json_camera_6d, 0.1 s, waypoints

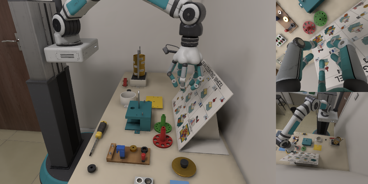R 183 -31 696, 1 90 43, 99 4 -10, 52, tips 0 -34 146, 32 -10 146, 20 28 146, -20 27 147, -32 -10 147. Base. Camera 525, -1 -90 -44
{"arm": {"position": [0.183, -0.031, 0.696], "rotation": [0.107, -0.432, 0.895, 0.994, 0.037, -0.101], "gripper": 0.052, "thumb": [0.000, -0.034, 0.146], "index": [0.032, -0.010, 0.146], "middle": [0.020, 0.028, 0.146], "ring": [-0.020, 0.027, 0.147], "little": [-0.032, -0.010, 0.147]}, "base": [0.000, 0.000, 0.000]}

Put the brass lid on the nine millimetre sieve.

{"arm": {"position": [0.184, -0.032, 0.697], "rotation": [0.098, -0.430, 0.898, 0.995, 0.034, -0.093], "gripper": 0.053, "thumb": [0.000, -0.034, 0.146], "index": [0.032, -0.010, 0.146], "middle": [0.020, 0.028, 0.146], "ring": [-0.020, 0.028, 0.147], "little": [-0.032, -0.010, 0.147]}, "base": [-0.003, -0.053, 0.000]}
